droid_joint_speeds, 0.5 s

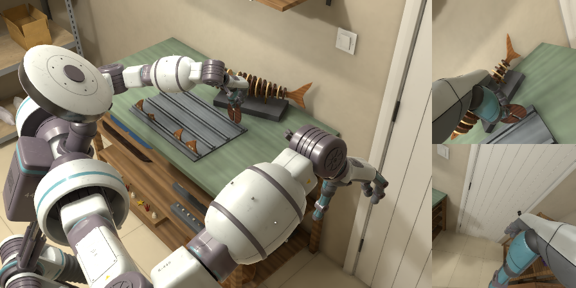R joints 33 109 20 99 104 -74 15, 616 -560 516, 0 0 -100, 100 0 0, 119, tips 21 -14 152, 30 130 154, 6 130 155. L joints 85 55 -53 108 35 -90 52, 788 358 141, 1 20 -98, -96 -26 -7, 1, tips 21 -47 153, 30 -68 155, 5 -68 154. Torso joints 422. Base. Camera 57 -1144 1360, 29 70 -65, 91 -41 -3

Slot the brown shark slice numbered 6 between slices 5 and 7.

[-0.01, 0.00, 0.00, 0.00, 0.00, 0.00, 0.00, 0.00, 0.000, 0.000, 0.000, 0.000, 0.000, 0.000, 0.000, 0.000, 0.000, 0.10, 0.27, 0.15, 0.27, 0.47, 0.16, -0.46, 1.00, 0.000, 0.000, 0.000, 0.000, 0.000, 0.000, 0.000, 0.000, 0.000, 0.000, 0.000, 0.000, 0.000]
